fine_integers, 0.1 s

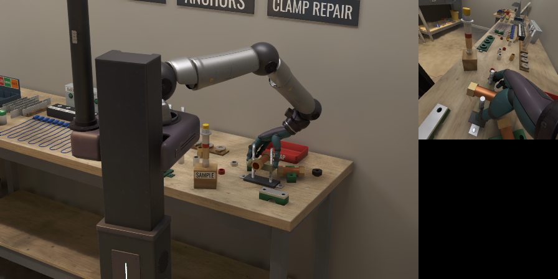R 492 -200 77, -46 9 -89, 21 98 0, 86, tips 15 -1 125, 21 100 125, 4 100 125, -13 94 122, -28 95 107. Base. Camera -1503 -717 969, 88 31 -37, 34 -94 0
49220,-20018,7748,-2776,-26445,-655,8574,1475,-90,12533,2127,9953,12523,431,10013,12528,-1280,9417,12161,-2807,9505,10704,0,0,0

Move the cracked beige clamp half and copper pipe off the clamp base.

49156,-19948,12167,-2773,-26425,-685,7092,1771,4963,11889,2042,6793,12634,440,8201,12519,-1284,9396,12163,-2803,9489,10710,10,12,2
